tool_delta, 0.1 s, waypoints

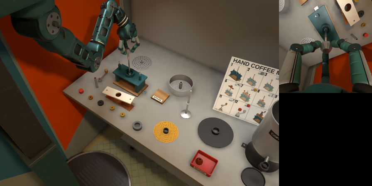R -74 758 965, 0 100 0, -99 0 13, 29, tips 0 -21 152, 21 12 152, -20 11 152. Base. Camera 1774, -2 75 66, 100 2 0

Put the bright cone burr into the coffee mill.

R500499501500500502485t500510496i486495494m511494495 B500500501
